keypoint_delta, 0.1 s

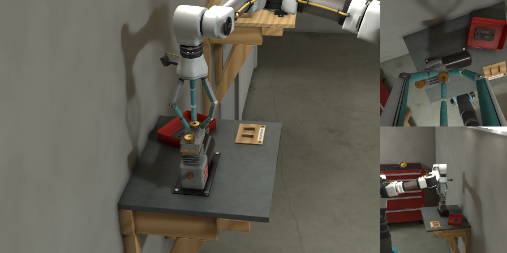R -20 853 1497, 0 100 0, 85 0 52, 33, tips 0 -23 200, 20 11 199, -20 12 199. Base. Camera 1832, -2 50 87, 100 4 0

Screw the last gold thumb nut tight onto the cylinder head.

R500500500508499495489500505t500500500i500500500m500500500
